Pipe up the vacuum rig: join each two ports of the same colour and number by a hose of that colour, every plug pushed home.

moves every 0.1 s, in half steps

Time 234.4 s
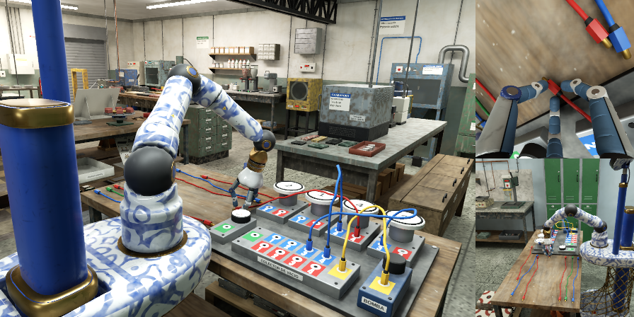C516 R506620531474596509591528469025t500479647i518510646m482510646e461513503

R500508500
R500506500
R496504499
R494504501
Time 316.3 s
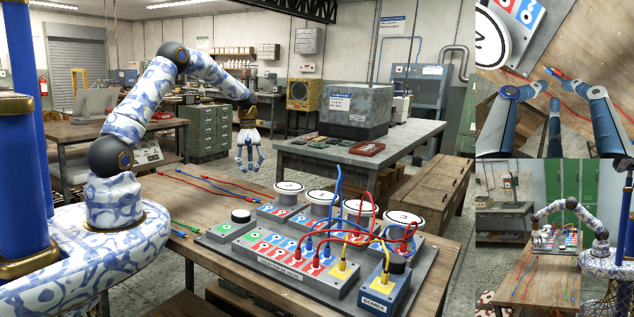C516 R514592553509599494417511555028t500478647i519511647m481511647e452497508

hold
R502488498
R505484497
R511510492502500500500
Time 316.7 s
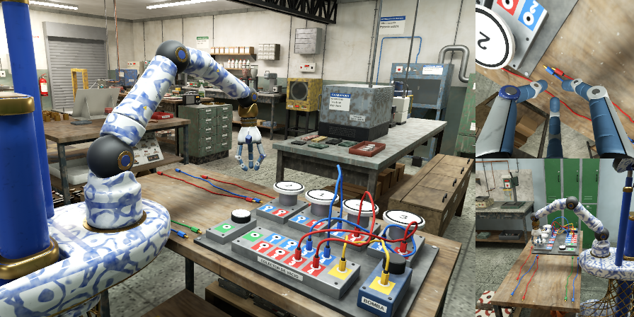C516 R515590552509599494417511555028t500478647i519511647m481511647e452497507

R516548490502498500500
R509580495
R495592503500500500500
R489586506
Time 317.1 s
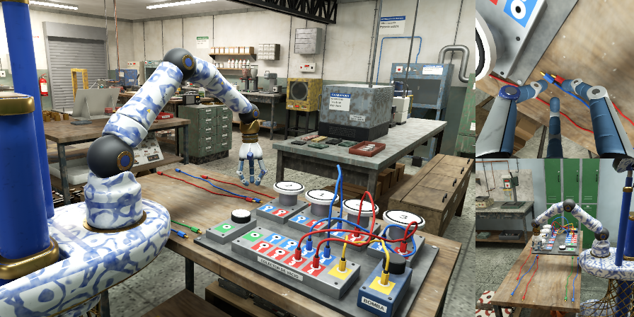C516 R516607552508599494417510555028t500478647i519511647m481511647e456501510

R491572507498502498500
R493548503
R496530501
hold
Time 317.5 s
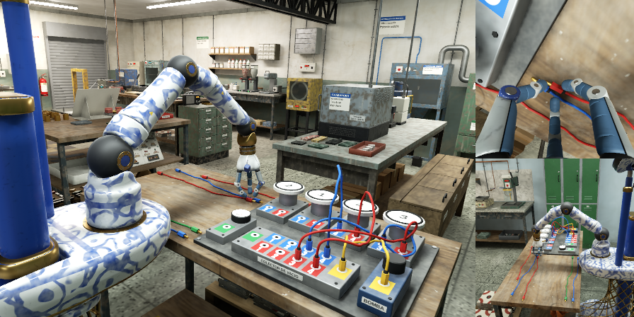C516 R514616553509599494418511555028t500478647i519511647m481511647e458506514

hold
hold
R500500500
hold
R502502502498500498500
